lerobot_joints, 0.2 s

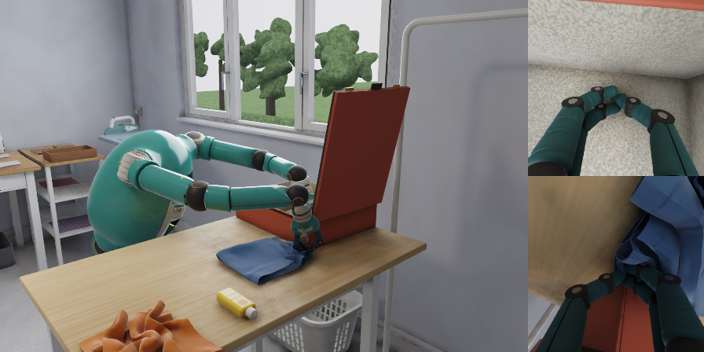R joints 100 48 -54 45 -85 79 5, 712 -202 23, 13 39 -91, -97 -15 -20, 0, tips 0 3 141, 12 16 145, -12 13 147. L joints 105 29 -64 61 -117 61 -67, 723 -39 24, 47 -28 -83, -54 -84 -2, 0, tips 0 8 144, 12 -5 145, -12 0 141. Torso joints 356. Base. Camera 951 -1544 624, -28 93 -25, 96 28 -1
{"right_j1.pos": 100.3, "right_j2.pos": 47.9, "right_j3.pos": -54.2, "right_j4.pos": 45.0, "right_j5.pos": -85.0, "right_j6.pos": 78.8, "right_j7.pos": 4.7, "right_grip.pos": 0, "right_thumb_x.pos": 0.0, "right_thumb_y.pos": 2.6, "right_thumb_z.pos": 140.8, "right_index_x.pos": 11.5, "right_index_y.pos": 15.9, "right_index_z.pos": 145.2, "right_middle_x.pos": -11.5, "right_middle_y.pos": 13.3, "right_middle_z.pos": 147.3, "left_j1.pos": 105.3, "left_j2.pos": 29.3, "left_j3.pos": -63.8, "left_j4.pos": 61.0, "left_j5.pos": -116.7, "left_j6.pos": 61.0, "left_j7.pos": -67.2, "left_grip.pos": 0, "left_thumb_x.pos": 0.0, "left_thumb_y.pos": 7.9, "left_thumb_z.pos": 143.6, "left_index_x.pos": 11.5, "left_index_y.pos": -5.4, "left_index_z.pos": 145.5, "left_middle_x.pos": -11.5, "left_middle_y.pos": 0.2, "left_middle_z.pos": 140.7, "t1.pos": 355.9, "forward.pos": 0.0, "left.pos": 0.0, "turn_left.pos": 0.0}

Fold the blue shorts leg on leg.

{"right_j1.pos": 99.7, "right_j2.pos": 47.1, "right_j3.pos": -52.7, "right_j4.pos": 41.9, "right_j5.pos": -83.5, "right_j6.pos": 77.7, "right_j7.pos": -4.0, "right_grip.pos": 0, "right_thumb_x.pos": 0.0, "right_thumb_y.pos": 19.5, "right_thumb_z.pos": 129.8, "right_index_x.pos": 11.5, "right_index_y.pos": -1.8, "right_index_z.pos": 137.9, "right_middle_x.pos": -11.5, "right_middle_y.pos": -10.6, "right_middle_z.pos": 135.6, "left_j1.pos": 104.3, "left_j2.pos": 28.3, "left_j3.pos": -64.5, "left_j4.pos": 59.5, "left_j5.pos": -116.7, "left_j6.pos": 60.3, "left_j7.pos": -67.6, "left_grip.pos": 0, "left_thumb_x.pos": 0.0, "left_thumb_y.pos": 7.9, "left_thumb_z.pos": 143.8, "left_index_x.pos": 11.5, "left_index_y.pos": -5.2, "left_index_z.pos": 145.4, "left_middle_x.pos": -11.5, "left_middle_y.pos": -6.7, "left_middle_z.pos": 146.3, "t1.pos": 355.1, "forward.pos": 0.0, "left.pos": 0.0, "turn_left.pos": 0.0}
